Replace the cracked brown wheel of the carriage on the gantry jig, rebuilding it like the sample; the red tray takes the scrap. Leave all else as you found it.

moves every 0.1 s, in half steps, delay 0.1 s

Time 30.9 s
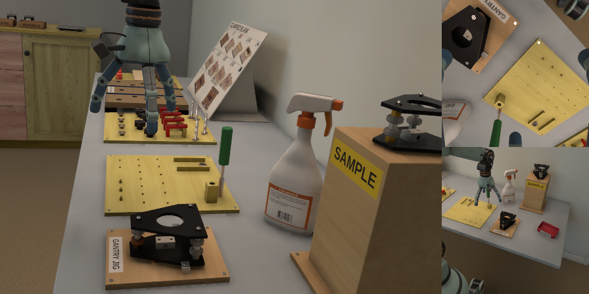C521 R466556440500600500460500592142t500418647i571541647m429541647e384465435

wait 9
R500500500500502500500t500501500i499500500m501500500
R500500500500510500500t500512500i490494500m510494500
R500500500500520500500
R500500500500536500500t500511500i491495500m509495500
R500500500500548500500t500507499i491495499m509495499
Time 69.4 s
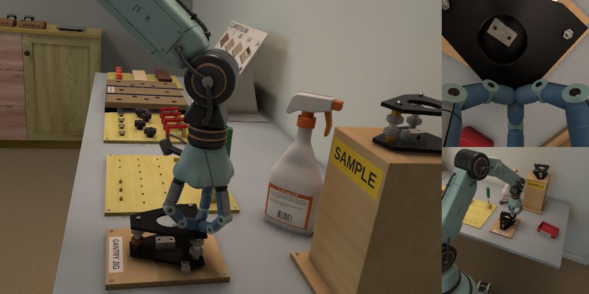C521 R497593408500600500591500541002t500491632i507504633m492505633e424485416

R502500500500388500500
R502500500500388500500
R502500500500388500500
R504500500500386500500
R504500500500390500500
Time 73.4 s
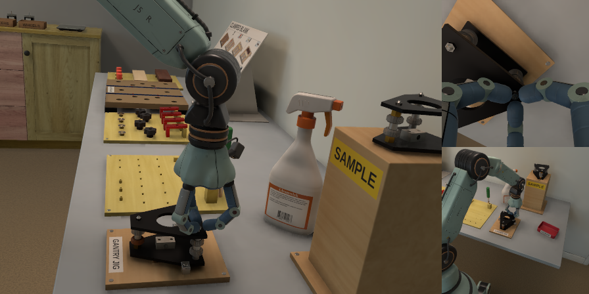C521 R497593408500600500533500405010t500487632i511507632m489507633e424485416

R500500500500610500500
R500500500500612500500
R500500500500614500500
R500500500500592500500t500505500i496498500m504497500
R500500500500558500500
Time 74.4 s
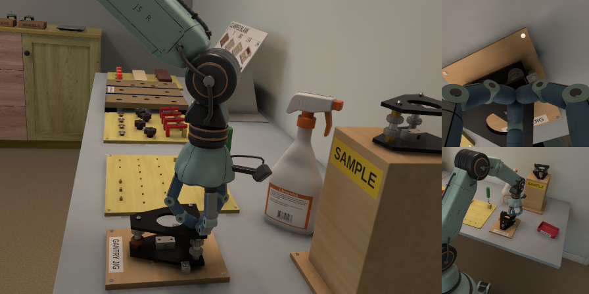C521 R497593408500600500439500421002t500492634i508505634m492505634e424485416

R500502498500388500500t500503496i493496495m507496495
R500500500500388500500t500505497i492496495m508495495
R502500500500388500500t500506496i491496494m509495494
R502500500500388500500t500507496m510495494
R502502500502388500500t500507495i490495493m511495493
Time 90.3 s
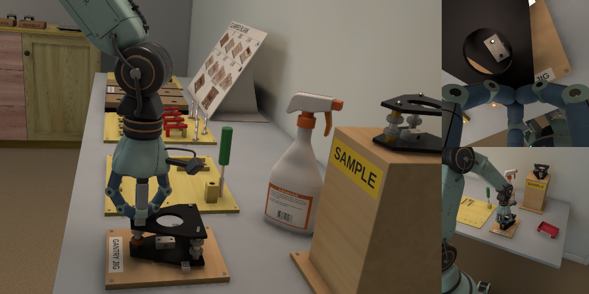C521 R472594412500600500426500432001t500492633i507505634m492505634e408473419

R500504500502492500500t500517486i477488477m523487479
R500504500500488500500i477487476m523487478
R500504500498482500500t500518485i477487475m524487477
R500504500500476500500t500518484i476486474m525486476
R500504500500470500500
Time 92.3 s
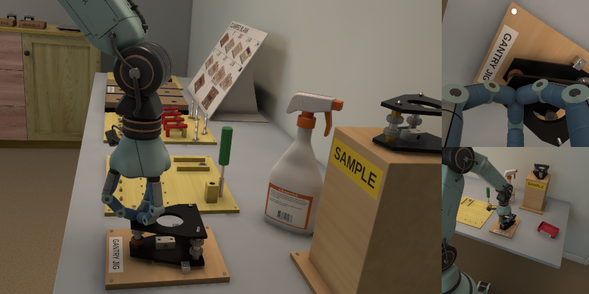C521 R471594412500600500595500532001t500492633i508505634m492505634e408473419

R502504500500380500500
R502504500500384502500
R502504500500384502500
R502504500500382500500
R502504500500380500500
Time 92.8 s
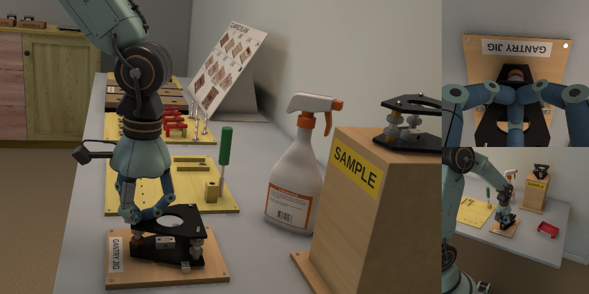C521 R472594412500600500514500599001t500492633i508505634m492505634e408473419

R502504500500382500500
R502504502500382500500
R500504502500382500500
R500504500500390500500
R500504500500422500500
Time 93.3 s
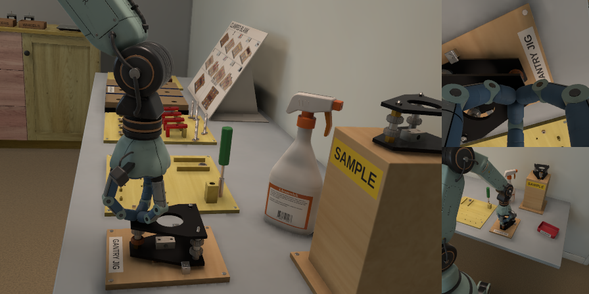C521 R472594412500600500418500557001t500492633i508505634m492505634e408473419

R500504500500456500500t500517486i477488477m522488480
R500504500500480500500t500506496i491495493m509495494
Rt500499500i501500500m499500500
Rt500496500i503502500m497502500
Rt500494500i505503500m495503500
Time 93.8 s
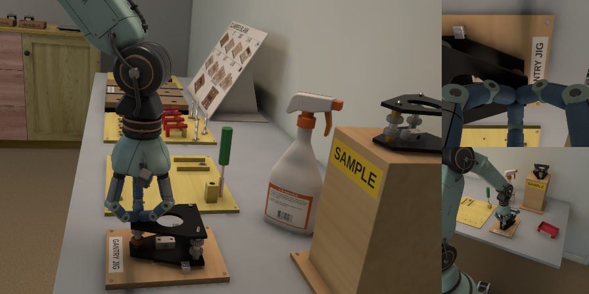C521 R472594412500600500405500530002t500492633i508505633m492505633e408473419

Rt500492500i507504500m493504500
Rt500495499i504502499m496502499
Rt500498499
Rm500500499
Rt500501500
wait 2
R500500500500512500500t500501499i499499499m501499499
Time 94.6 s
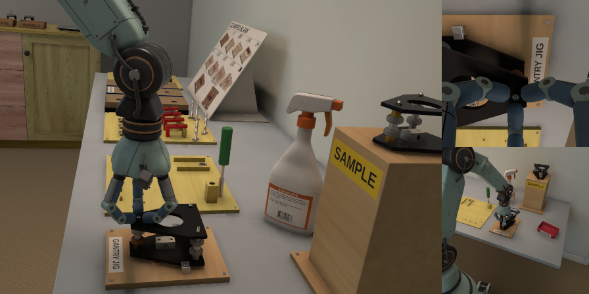C521 R472594412500600500405500530015t500485633i513508632m487508632e408473419

R500500500500528500500t500504498i495497497m505497497
R500500500500560500500t500501499i498499499m501499499
R500500500500594500500t500504498i495497497m505497497
R500500500500608500500t500498501i502501502m498501502
R500500500500610500500t500502499i498499499m502499499
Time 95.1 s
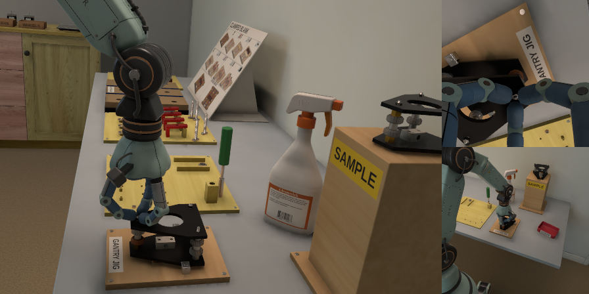C521 R472594412500600500434500576007t500488631i510506630m490506630e408473419

R500500500500610500500t500498501i502501502m498501502
R500500500500610500500t500502499i498499499m502499499
R500500500500610500500t500499502i501501502m499501502
R500500502500610500500
R500500502500612500500
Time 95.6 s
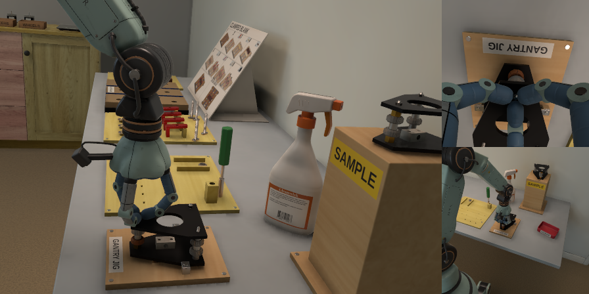C521 R472594412500600500533500594008t500488632i510506632m490506631e408473419

R500500500500610500500
R500500500500610500500i501500500
R500500500502610500500
R500500500502610500500
R500500498500610500500
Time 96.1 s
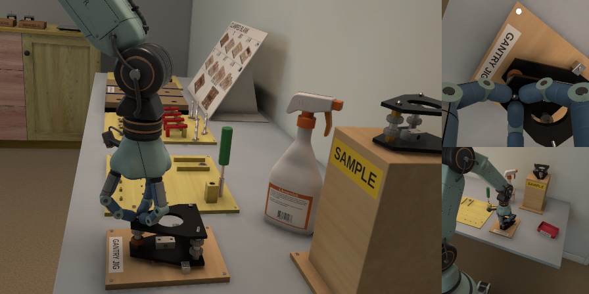C521 R472594412500600500598500519010t500487633i511506633m489507632e408473419

R500500500500610500500
R500500500500612500500
R500500500500610500500
R500500500500610500500
R500500500500610500500
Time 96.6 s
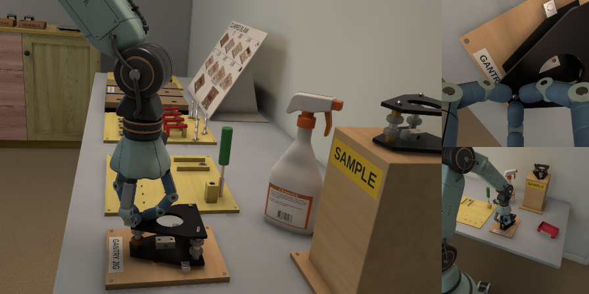C521 R472594412500600500566500425010t500487633i511506633m489507632e408473419

R500500500500610500500
R500500500500610500500
R500500500500610500500
R500500500500610500500
R500500500500604500500t500505500i496498500m504497500
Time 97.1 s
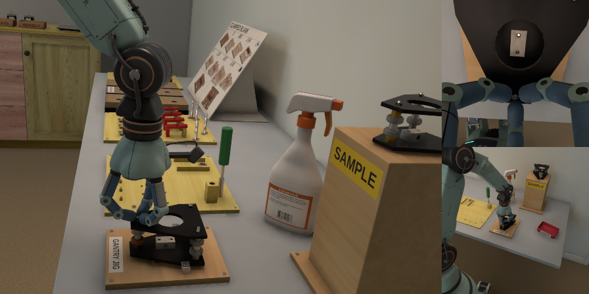C521 R472594412500600500467500406010t500487633i511506633m489507632e408473419

R500500500500576500500
R500500500498540500500t500505500i496498500m504497500
R500500500498506500500t500505500i496497500m502499500
R500500500500478500500t500501499i499500499
R500500500500440500500t500504497i496497496m505497496
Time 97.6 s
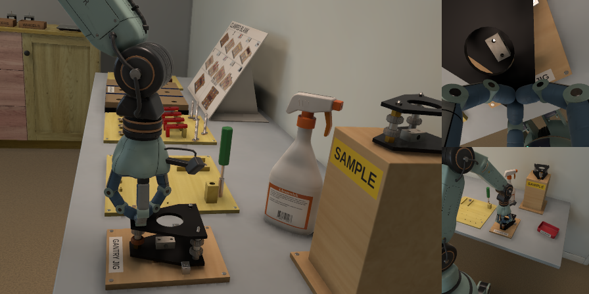C521 R472594412500600500431500428002t500492634i508505633m491505633e408473419

R500502500500406500500
R500502500500392500500t500505497i495497497m507497496
R500500498500390502500t500505497i494496496m507496495
R500500498500388502500i493496496
R500502500502390500500t500506495i492496494m508495494
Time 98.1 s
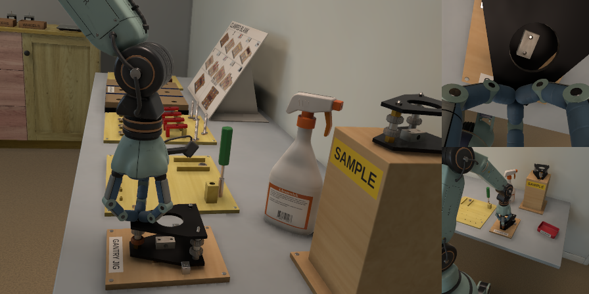C521 R472594412500600500513500401002t500492633i508504633m492505633e408473419

R500502500502390500500
R502502500500390500500t500507495i491495493m509494493
R502502500500390500500
R502502500500390500500t500509494i489495492m511494492
R502502500500392500500
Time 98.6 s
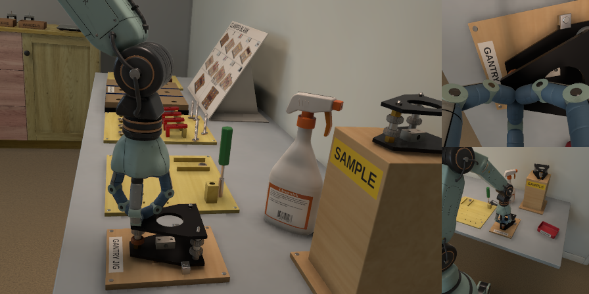C521 R472594412500600500592500462002t500491633i508504633m492504633e408473419

R502502500500390500500i488494491m512493491
R502502500500392500500
R502502500500388500500
R502502500500390500500
R502502500500392500500
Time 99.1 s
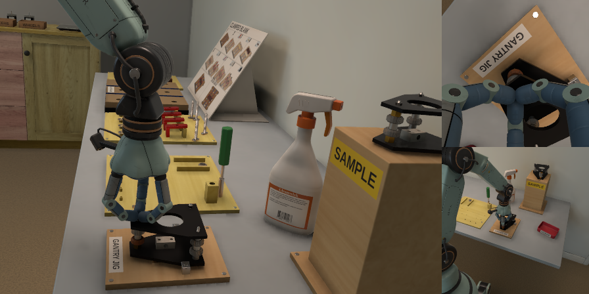C521 R472594412500600500579500561002t500491633i508504633m492504633e408473419

R502502500500388500500
R502502500500388500500
R502502500500390500500
R502502500500392500500
R502502500500390500500
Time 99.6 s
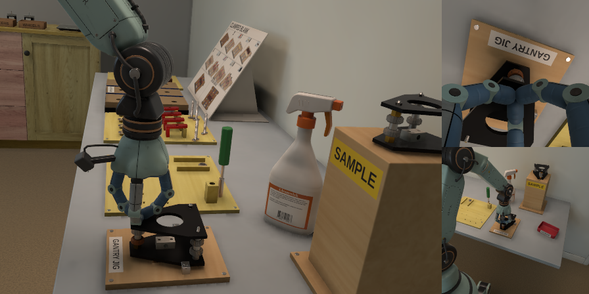C521 R472594412500600500487500599002t500492633i508504633m492505633e408473419

R500502500500390500500
R500502500500392500500
R500502500500396500500t500507495i491496493m509494493
R500502500500424500500t500502499i497499498m503498498
R500502500500458500500t500499500i501501500m499501500
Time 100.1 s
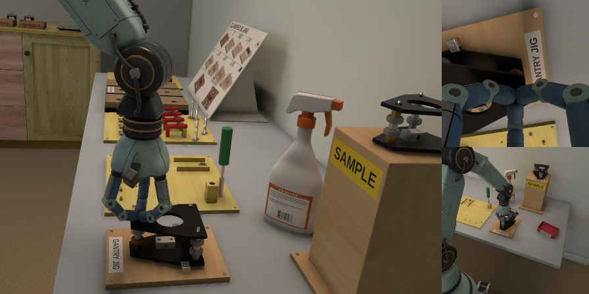C521 R472594412500600500410500544002t500492633i508504633m492505633e408473419

R500502500500482500500t500497500i503502500m497502500
Rt500495500i504502500m496503500
hold
Rm498501500
R500500500500502500500
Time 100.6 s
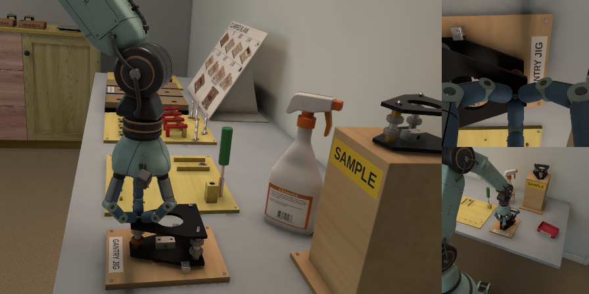C521 R472594412500600500405500532010t500487633i511506633m489507633e408473419

R500500500500512500500
R500500500500528500500
R500500500500560500500
R500500500500592500500
R500500500500606500500
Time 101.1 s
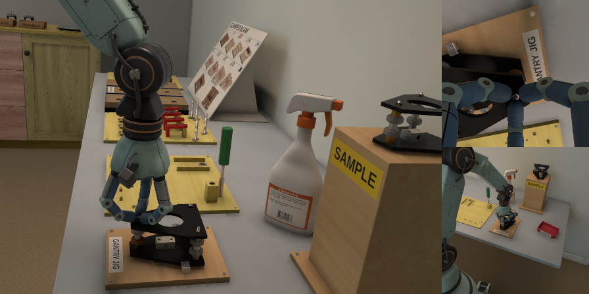C521 R472594412500600500421500562011t500487633i512506633m488507633e408473419

R500500500500612500500i499500500
R502500500500612500500
R502500500500612500500
R500500500500610500500
R498500500500610500500
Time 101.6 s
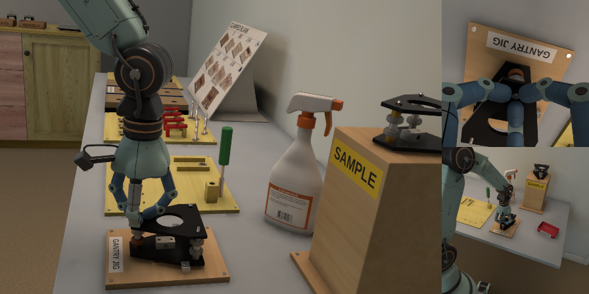C521 R472594412500600500514500599011t500486633i511506633m488507633e408473419

R500500500500612500500
R500500500500612500500
R500500500500610500500
R500500500500608500500
R500500500500610500500
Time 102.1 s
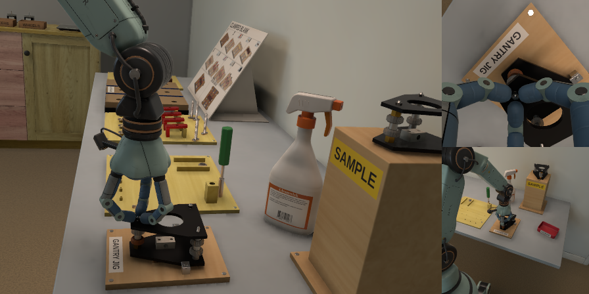C521 R472594412500600500593500537011t500486633i511506633m488507633e408473419

R500500500500610500500
R500500500500610500500
R500500500500610500500
R500500500500610500500
R500500500500610500500
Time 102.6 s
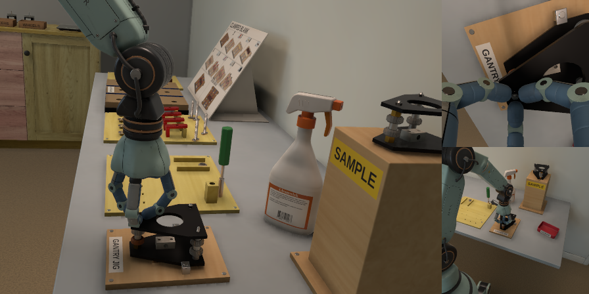C521 R472594412500600500578500438011t500486633i511506633m488507633e408473419

R500500500500610500500
R500500500500610500500
R500500500500610498500
R500500500500610498500
R500500500500612500500
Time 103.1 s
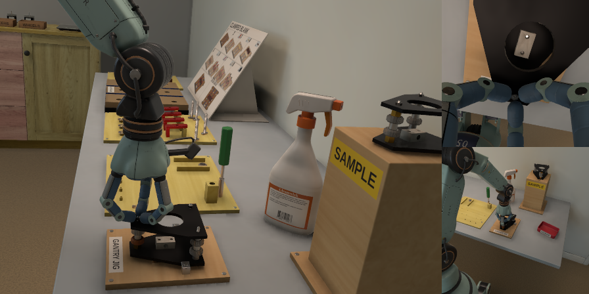C521 R472594412500600500485500401011t500486633i511506633m488507633e408473419

R500500500500604500500t500506500i495497500m505497500
R500500500500574500500
R500500500500540500500
R500500500500506500500t500501499i499499499m501499499
R500500500500478500500t500504497i495497496m505497496
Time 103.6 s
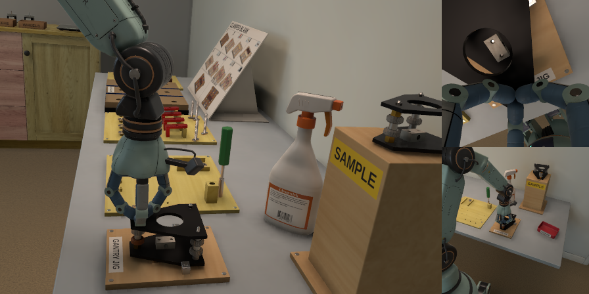C521 R472594412500600500426500432003t500491634i508505634m491505634e408473419

R500500500500440500500m505497495
R500500500500406500500i494497496m506497496
R500500500500392500500t500504497
R500502500500390500500t500505497i493497495m506496496
R500502500500388500500t500505496m507496495
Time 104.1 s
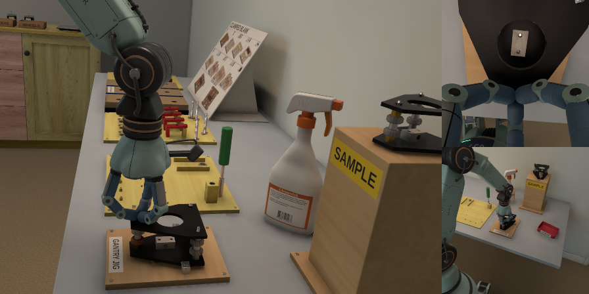C521 R472594412500600500490500400002t500491633i508504633m492505633e408473419

R500500500500388500500t500506496i492496494m508495494
R500500500500392500500i491496494
R500502500500390500500t500507495i490495493m509494493
R500500500500390500500
R502500498500388500500t500508494i489494491m510494492
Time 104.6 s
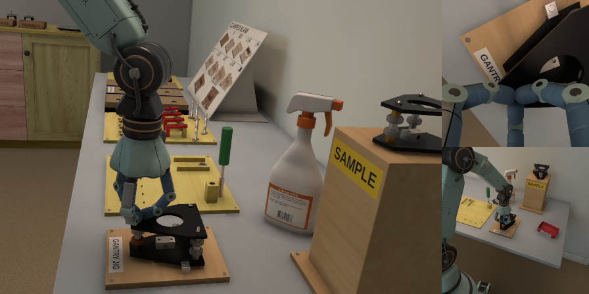C521 R472594412500600500581500442002t500491633i508504633m492505633e408473419

R502502498500388500500i488494491m511493491
R502502500500388500500
R502500500500390500500
R502500500500390500500
R502502500500390500500
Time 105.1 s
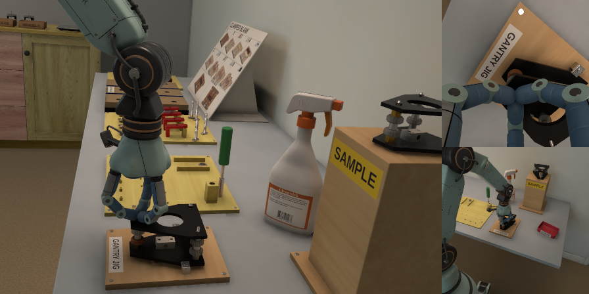C521 R472594412500600500591500542002t500491633i508504633m492505633e408473419

R502502500500390500500
R502500500500390500500
R502500500500390500500
R502502500500388500500
R502502500500390500500
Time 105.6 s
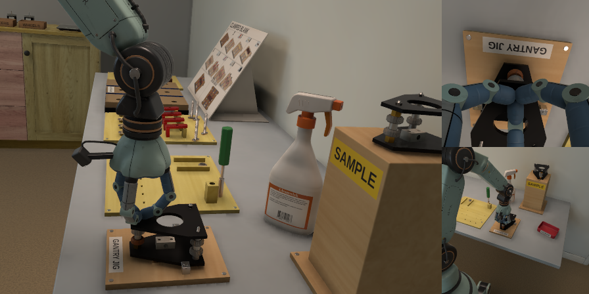C521 R472594412500600500509500600002t500491633i508504633m492505633e408473419

R502502500500390500500
R502502500500388498500
R502502500500390498500
R502502500500396500500t500506496i490496493m508495494
R502502500500424500500t500502499i497498498m503498498
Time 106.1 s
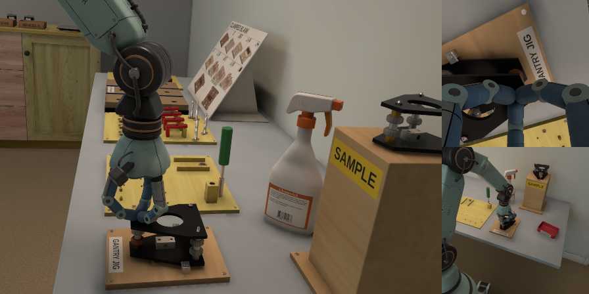C521 R472594412500600500419500558002t500491633i508504633m492505633e408473419

R500502500500458500500t500499500i501500500m499500500
R500502500500482500500t500496500i503502500m497502500
Rt500495500i504502500m496502500
Rt500496500
hold
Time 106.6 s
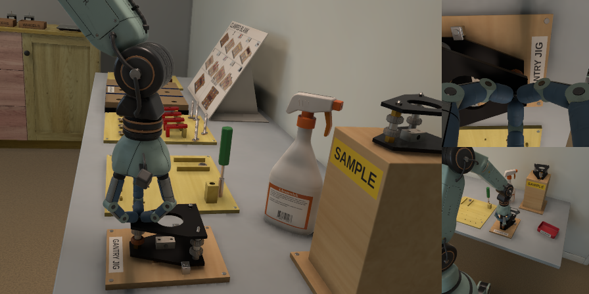C521 R472594412500600500405500532008t500488633i511505633m489506633e408473419

R500500500500502500500i501501500
R500500500500512500500
R500500500500528500500
R500498500500562500500
R500498500500592500500
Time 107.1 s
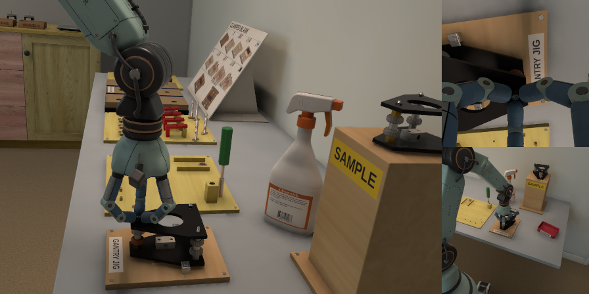C521 R472594412500600500412500547011t500487633i512506633m488507633e408473419

R500500500500608500500
R500500500500610500500
R500500500500610500500
R500500500500610500500
R500500500500610500500
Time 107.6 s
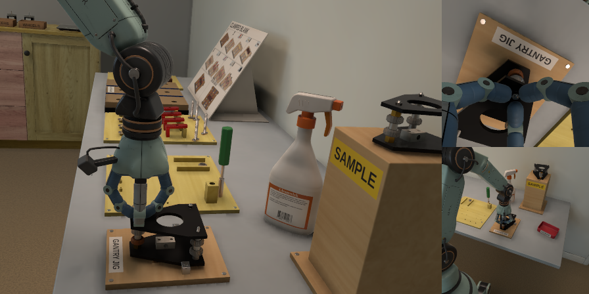C521 R472594412500600500494500600011t500487633i512507633m488507633e408473419

R500500500500610500500
R500500500500610502500
R502500500500610502500
R502500500500612500500
R500500500500612500500
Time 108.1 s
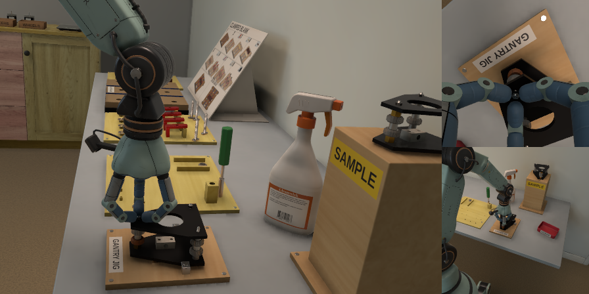C521 R472594412500600500583500555011t500487633i512507633m488507633e408473419

R498500500500610500500
R500500500500610500500
R500500500500610500500
R500500500500612500500
R500500500500608500500
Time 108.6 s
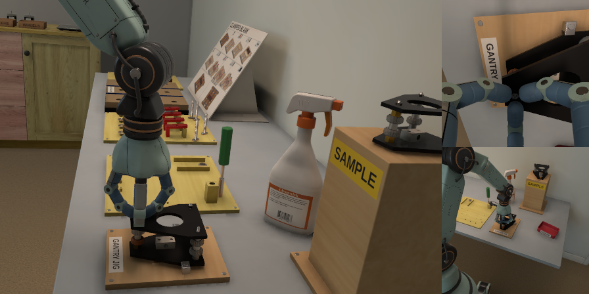C521 R472594412500600500589500455011t500487633i512507633m488507633e408473419

R500500500500610500500
R500500500500612500500
R500500500498612500500
R500500500498608500500
R500500500500610500500
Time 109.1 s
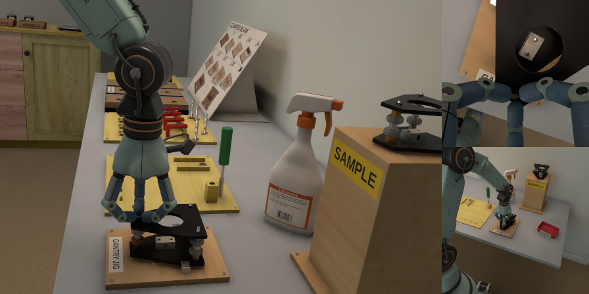C521 R472594412500600500506500400011t500487633i512507633m488507633e408473419

R500500500500610500500
R500500500500606500500t500505500i495498500m505497500
R500500500500576500500
R500500500500538500500t500505500i495497500
R500500500500506500500t500505500i495497500m505497500
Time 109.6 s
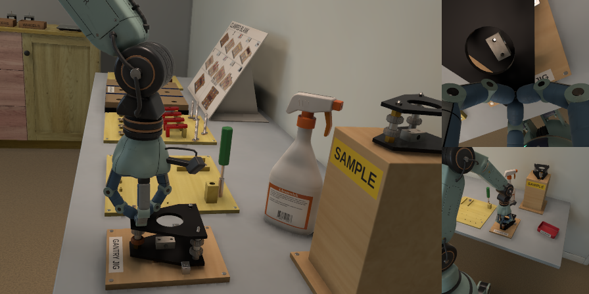C521 R472594412500600500428500431003t500491633i508505633m491505633e408473419

R500502500500478500500t500501499i498499498m503498498
R500502500500440500500t500503497i495497495m506497495
R500504500500406500500
R500502500500390500500
R500500500500388500500t500504497m505497496
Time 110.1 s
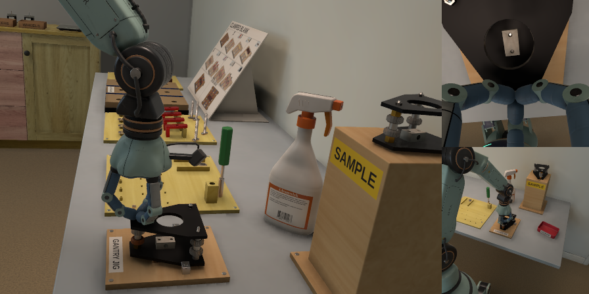C521 R472594412500600500470500405002t500491633i508504633m492505633e408473419

R500500500500388500500i494497496m506496496
R500500500500390500500
R500500500502392500500t500506496i493496494m507495494
R500502500502390500500
R500502500500388500500t500507495i491495493m509494493
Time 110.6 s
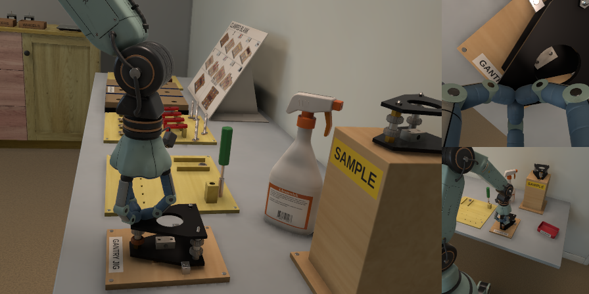C521 R472594412500600500568500426002t500491633i508504633m492505633e408473419

R500500500500388500500
R500500500500390500500t500508495i490495492m510493492
R500500500500390500500t500508494i489494491m511493491
R500500500500390500500
R502500500500390500500
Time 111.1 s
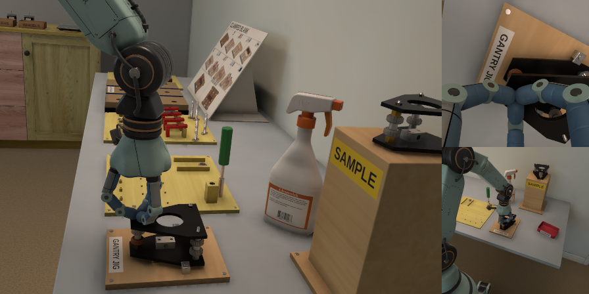C521 R472594412500600500597500522002t500491633i508504633m492505633e408473419

R502500500500390500500
R500500500500390500500
R500500500500390500500
R502500500500390500500
R502500500500390500500
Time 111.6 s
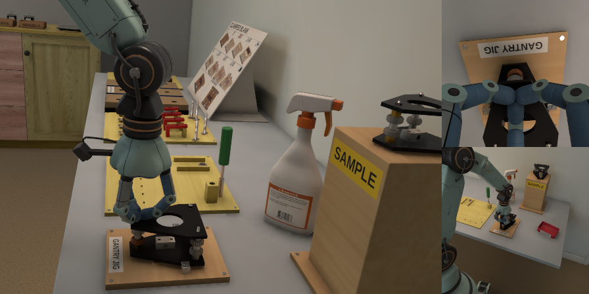C521 R472594412500600500530500595002t500491633i508504633m492505633e408473419

R502500500500388500500
R502502500500390500500
R500502500500390500500
R500500500500390500500
R502500500500396500500t500506496i491496494m508494494
